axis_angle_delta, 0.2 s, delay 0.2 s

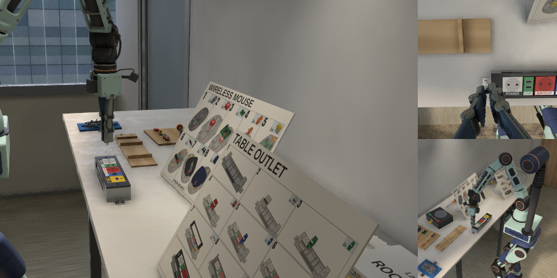R 360 208 103, 1 0 -100, 23 -97 0, 8. Base. Camera 142 -1212 502, 34 90 -27, 94 -34 3

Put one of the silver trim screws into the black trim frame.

position: -0.9 -2.0 -2.4; rotation: -0.18 0.20 0.96 2.6; gripper: 0.0
base: 0.0 0.0 0.0
